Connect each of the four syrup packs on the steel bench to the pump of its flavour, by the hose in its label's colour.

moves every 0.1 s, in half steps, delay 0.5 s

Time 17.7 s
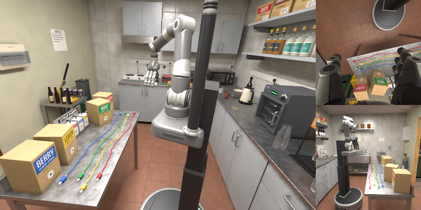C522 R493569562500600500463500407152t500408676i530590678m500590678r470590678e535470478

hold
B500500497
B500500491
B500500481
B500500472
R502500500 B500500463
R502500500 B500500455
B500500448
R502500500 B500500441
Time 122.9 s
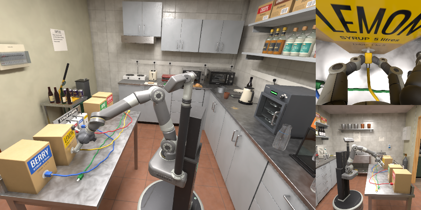C522 R373660449442581500495496600014t500480675i530626655m500518677r470626655e500571482

R480504500500500502500
hold
hold
hold
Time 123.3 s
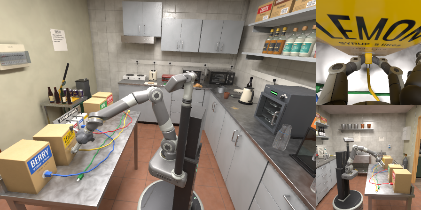C522 R370660448442582500495497600014t500481674i530626655m500518677r470626655e496572484

hold
hold
R494500501
R500498500
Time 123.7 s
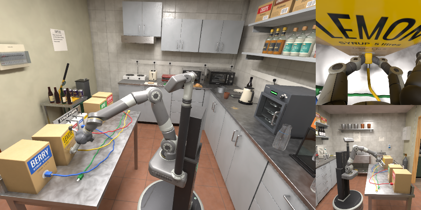C522 R369660448442581500496497600014t500481674i530626655m500518677r470626655e495573484

R504498500
R506498501
R506498501
hold
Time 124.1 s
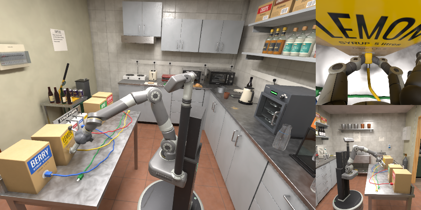C522 R368660448441581500496497600014t500480674i530626655m500518677r470626655e495573484

hold
hold
R504498500
R506498501
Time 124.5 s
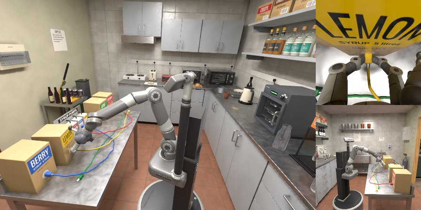C522 R368660448441581500496497600014t500480674i530626655m500518677r470626655e496573484

hold
hold
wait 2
R494500499
R486500498
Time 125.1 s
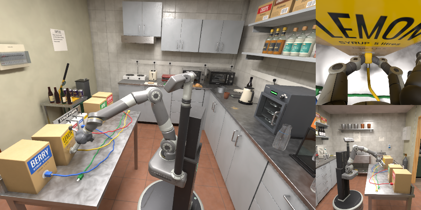C522 R369660448441581500496497600014t500480674i530626655m500518677r470626655e496572484

R478502498
R474504499
R476504499
hold
hold
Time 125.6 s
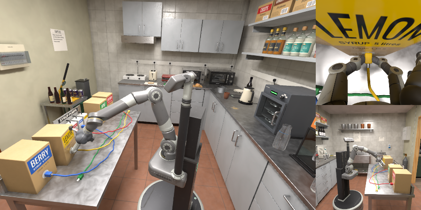C522 R369660448441581500496497600014t500480674i530626655m500518677r470626655e496573484

hold
hold
hold
R489502505
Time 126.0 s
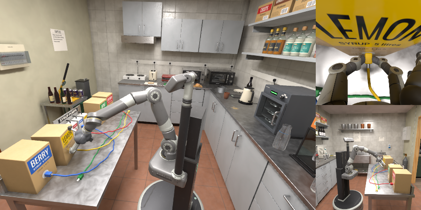C522 R368660448442581500496497600014t500481674i530626655m500518677r470626655e494573484

R493500505
R497498506
R501498506
R501498506
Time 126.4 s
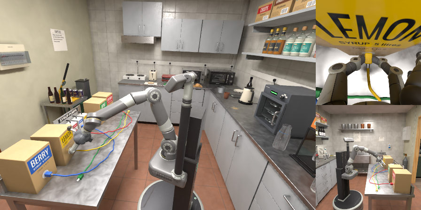C522 R367660447442581500496497600014t500480674i530626655m500518677r470626655e494573484

R501498506
hold
hold
R504498504
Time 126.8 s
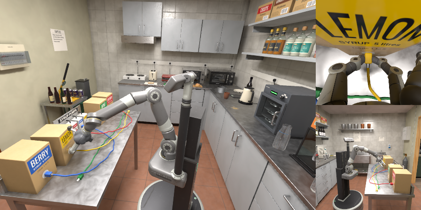C522 R367660447441581500496497600014t500480675i530626655m500518677r470626655e495573484

R506498505
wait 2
R504498504t500519492m500470486
R502498504t500501500m500499500
Rt500499500m500501500
R500498502t500498500m500502500
R500500502t500497499m500503499
R504498502t500493500m500509500
R518484502t500490500i500499501m500509500r500499501
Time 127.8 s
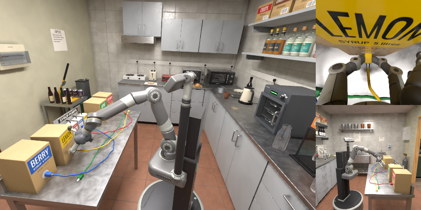C522 R368660447441581500495497600015t500479675i530626655m500518677r470626655e495573484

R532466503
R549448515498504498500t500497500r500499502
R557442534499510494500i500499501
R555452568497514492500
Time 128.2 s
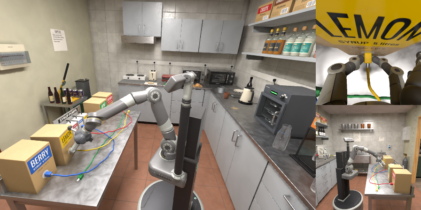C522 R368660448441581500496497600021t500476675i530626655m500520678r470626655e495573484

R550470598495520487500
R540486615496524485500
R533494620496526485500
R531498624496530485500
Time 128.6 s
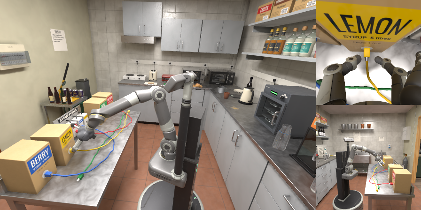C522 R374653449442581500497497600038t500467675i530625656m500529678r470626656e504570482

R529500624496534485500
R527502622496536483500
R527504622498536484500
R527504622500538486500
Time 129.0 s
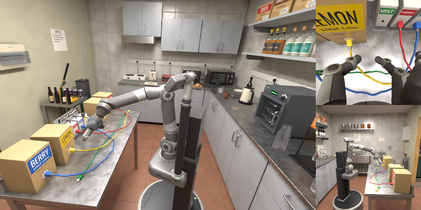C522 R385646469448585506511500599038t500468675i530625656m500529678r470625657e517567479

R529504624499540488500
R529502624499542490500
R529502622503542490500
R529502620505542492500
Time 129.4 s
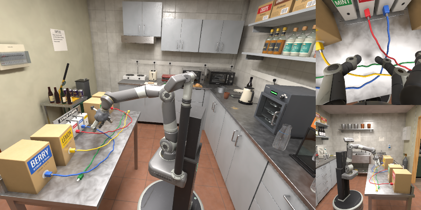C522 R393646499462591514538501593038t500468675i530625657m500529678r470625657e516567482

R529502620507542495500
R531500620508540497500e478510536
R529500618510540499500e480510536
R531500618514540500500e478512534
